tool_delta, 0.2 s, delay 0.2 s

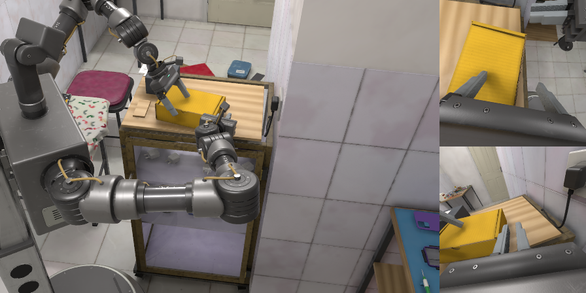R 62 882 1163, 27 28 92, 96 2 -29, 14. L -94 889 1235, 54 82 -17, -31 0 -95, 104. Base. Camera 1970, 3 66 75, 100 -5 0

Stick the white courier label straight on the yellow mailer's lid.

R501499500 L502487447496501482477 B500500500
